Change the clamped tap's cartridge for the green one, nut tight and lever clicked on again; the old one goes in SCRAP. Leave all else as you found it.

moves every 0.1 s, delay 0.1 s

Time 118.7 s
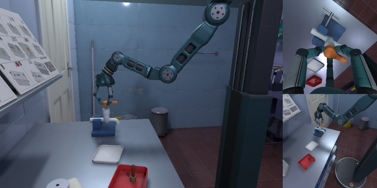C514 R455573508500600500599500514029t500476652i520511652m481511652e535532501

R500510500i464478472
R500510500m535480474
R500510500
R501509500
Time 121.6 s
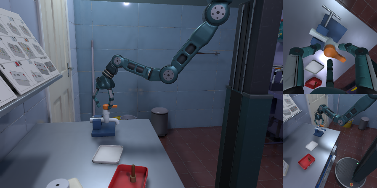C514 R455576508500600500599500514061t500461652i533519652m467519652e536533500

R500460500
R500456500
R500459500
R500466500
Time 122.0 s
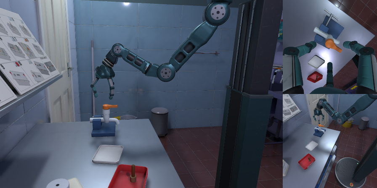C514 R455558508500600501599500514084t500449652i544525652m456525652e531529501

R500475500
R500484500
R500492500
hold
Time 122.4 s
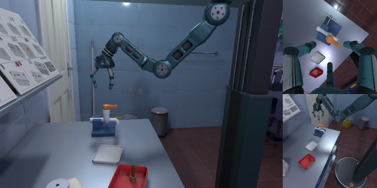C514 R455549508500600501599500514084t500449652i544525652m456525652e528526502

hold
hold
hold
hold
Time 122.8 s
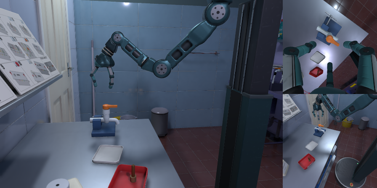C514 R455549508500600500599500514084t500449652i544525652m456525652e528526502

hold
hold
hold
hold
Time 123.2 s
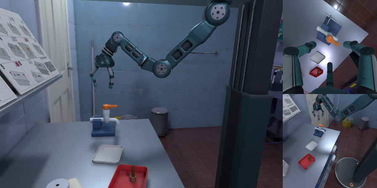C514 R455549508500600500599500514084t500449652i544525652m456525652e528526502

done
